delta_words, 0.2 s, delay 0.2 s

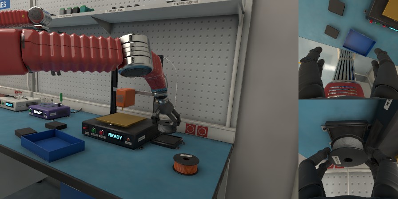R 104 271 965, 24 87 43, -87 0 49, 86, tips 19 -52 147, 18 50 146, -18 51 147, -18 -53 146. L -487 42 903, 0 100 0, 98 0 -21, 126, tips 18 74 147, 18 -74 147, -18 -74 147, -18 74 147. Camera 1226, 1 15 99, 100 -6 0

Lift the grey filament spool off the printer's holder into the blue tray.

R left 63 up 38 near 48 ccw 3 close 15t500530497i500456491m500456492r500546492 L left 1 near 1 tipaway 0
